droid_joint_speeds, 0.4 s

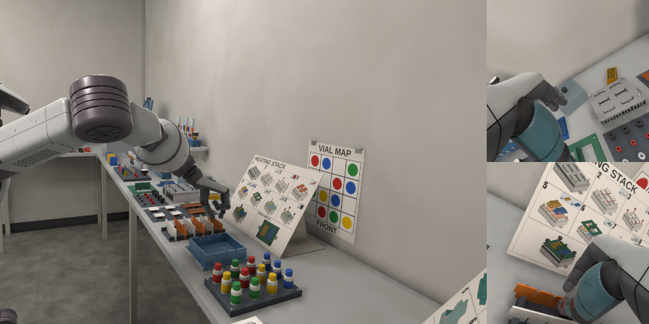R joints -16 135 43 109 60 -54 92, 834 -259 64, 13 -1 -99, 95 -27 13, 2, tips 22 42 153, 24 74 155, 8 54 93. L joints 125 62 -53 110 75 -97 41, 715 339 288, 0 0 -100, -100 0 0, 119, tips 22 14 152, 30 -130 154, 6 -130 154. Torso joints 284. Base. Camera 268 -1270 458, 55 82 -16, 84 -55 5

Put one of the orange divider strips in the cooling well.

[-0.03, 0.01, -0.01, 0.00, -0.05, 0.01, 0.04, 0.98, 0.000, 0.000, 0.000, 0.000, 0.000, 0.000, 0.000, 0.000, 0.000, 0.00, 0.00, 0.00, 0.00, 0.00, 0.00, 0.00, 0.00, 0.000, 0.000, 0.000, 0.000, 0.000, 0.000, 0.000, 0.000, 0.000, 0.000, 0.000, 0.000, 0.000]
